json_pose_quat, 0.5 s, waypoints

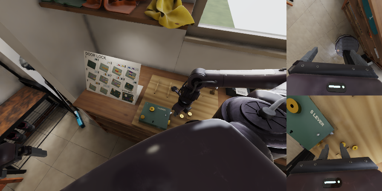R 254 -365 93, 0 0 -100, 12 -99 0, 36. L 332 310 264, 0 0 -100, 0 -100 0, 110. Base. Head -30 56. Camera 115 -37 697, 49 -28 -83, -50 -86 0
{"right": {"position": [0.254, -0.365, 0.093], "rotation": [0.001, -0.998, -0.058, 0.002], "gripper": 0.036}, "left": {"position": [0.332, 0.310, 0.264], "rotation": [0.001, 1.000, 0.000, -0.001], "gripper": 0.110}, "base": [0.000, 0.000, 0.000], "head": [-0.527, 0.969]}

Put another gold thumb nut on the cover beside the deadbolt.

{"right": {"position": [0.235, -0.405, 0.063], "rotation": [0.000, -0.942, -0.335, -0.001]}, "left": {"position": [0.333, 0.311, 0.264]}, "base": [0.000, 0.000, 0.001], "head": [-0.525, 0.969]}
